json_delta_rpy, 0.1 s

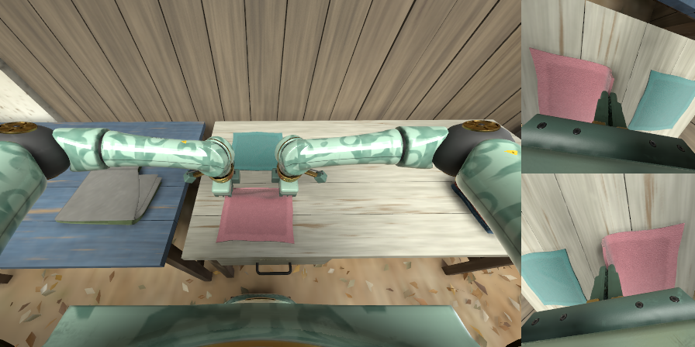R 456 -76 891, 21 1 -98, -98 1 -21, 3. L 458 103 891, 24 -1 -97, 97 -2 24, 3. Base. Head 0 52. Camera 137 0 1379, 61 0 -79, 0 -100 0

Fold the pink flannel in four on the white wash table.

{"right": {"position": {"x": -10.4, "y": 0.1, "z": 1.1}, "rotation": {"roll": 0.0, "pitch": -1.3, "yaw": 0.0}, "grip": 0.01}, "left": {"position": {"x": -9.9, "y": 0.0, "z": 1.2}, "rotation": {"roll": 0.0, "pitch": -1.1, "yaw": 0.0}, "grip": 0.01}}
